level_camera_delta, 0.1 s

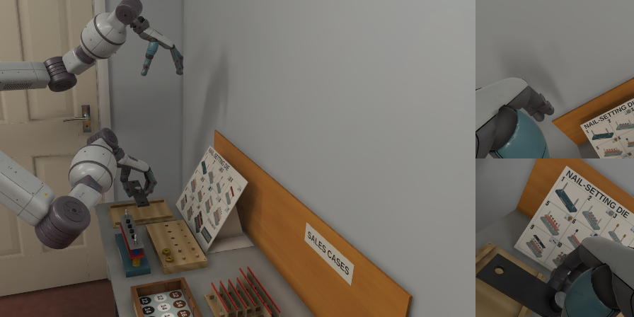R -352 743 1650, 3 100 2, 93 -4 37, 38, tips 21 29 153, 34 88 154, 9 88 154. L -279 300 1807, 0 100 0, -89 0 -45, 119, tips 22 14 152, 30 -130 154, 6 -130 154. Base. Camera 888, 2 34 94, 100 -5 0

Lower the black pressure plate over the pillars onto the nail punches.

R506484445499500501485t502523494i499488497m499488496 L500501500500500500500 B500500500
